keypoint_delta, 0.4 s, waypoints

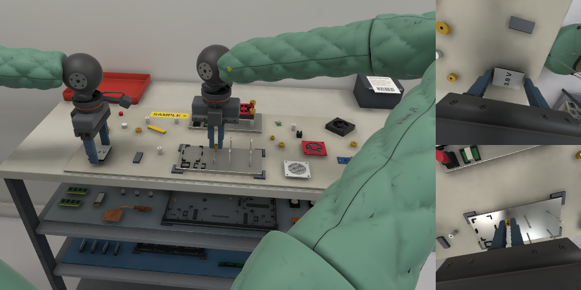R -2 521 749, 0 100 0, 100 0 -9, 10. L -298 539 743, 0 100 0, -10 0 -99, 70. Camera 569, 0 58 82, 100 -1 0

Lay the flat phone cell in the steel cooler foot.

R501512500510499499489499501 L500500500502499523498499478
